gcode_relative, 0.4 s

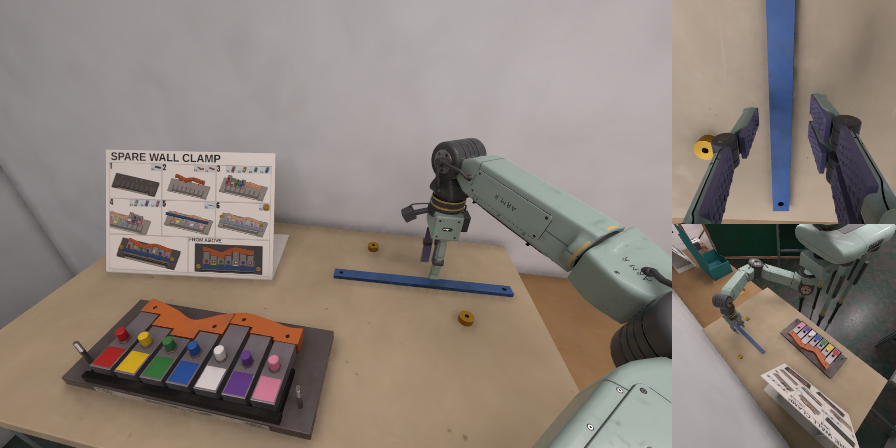R 773 -26 62, 0 0 -100, 99 17 0, 46. Base. Camera 241 28 481, 80 27 -54, 32 -95 0

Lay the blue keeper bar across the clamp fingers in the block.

G91 G1 X-3.5 Y0.0 Z-13.8
